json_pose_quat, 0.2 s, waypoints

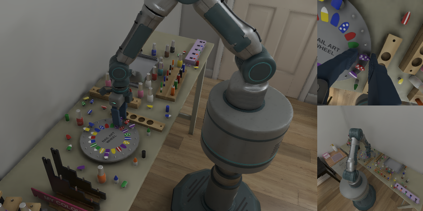R 405 343 845, 0 -2 -100, 32 -95 2, 34. Base. Camera -248 969 1672, 46 -61 -64, -78 -63 5
{"arm": {"position": [0.405, 0.343, 0.845], "rotation": [0.011, 0.986, 0.164, 0.000], "gripper": 0.034}, "base": [0.000, 0.000, 0.000]}

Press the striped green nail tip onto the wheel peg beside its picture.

{"arm": {"position": [0.406, 0.342, 0.847], "rotation": [0.012, 0.986, 0.164, 0.000], "gripper": 0.041}}
